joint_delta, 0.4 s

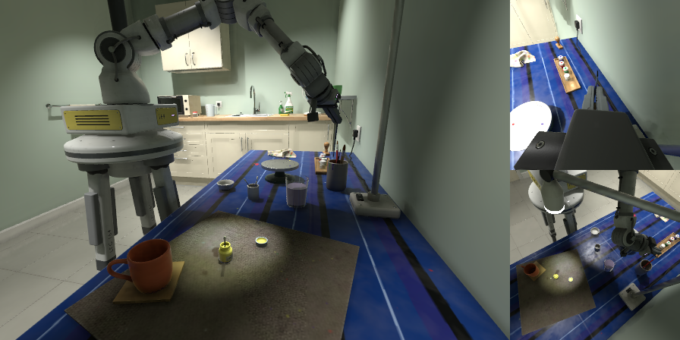R joints -25 63 -39 89 -68 -71 51, 666 171 243, 42 72 -56, 87 -50 0, 4. Torso joints 395. Camera 580 -639 302, -22 93 -28, 97 23 -2

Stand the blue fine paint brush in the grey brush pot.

R514535519489521503470496
